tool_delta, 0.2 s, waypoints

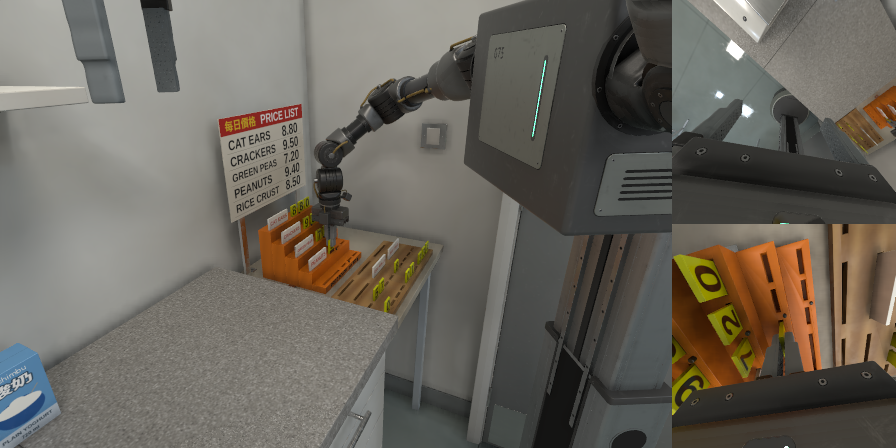R -28 539 1149, 0 100 0, 89 0 -46, 5. L -169 13 360, 0 100 0, -3 0 100, 110. Base. Camera 1435, -1 38 92, 100 2 0

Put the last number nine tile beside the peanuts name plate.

R500500512500500499495 L500500500
